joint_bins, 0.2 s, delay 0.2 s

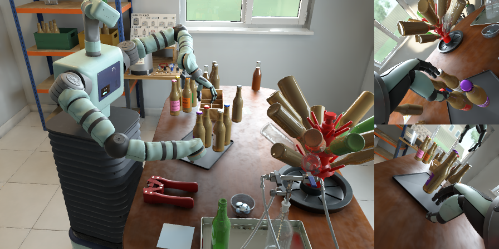R joints 60 32 -56 62 135 -74 -44, 508 -41 97, -20 24 -95, 4 97 24, 30, tips 12 18 104, 20 61 105, 5 61 106. L joints 94 73 -86 124 80 -78 111, 492 182 278, 3 -8 -100, -100 -9 -2, 46, tips 12 -10 104, 20 -68 105, 6 -69 105. Torso joints 266. Base. Camera 845 -1116 899, -28 82 -49, 95 32 0

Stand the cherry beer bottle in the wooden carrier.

128 128 128 128 128 128 128 96 128 128 128 128 128 128 128 128 128 133 122 120 125 139 105 160 145 128 128 128 128 128 128 128 128 128 128 128 128 128
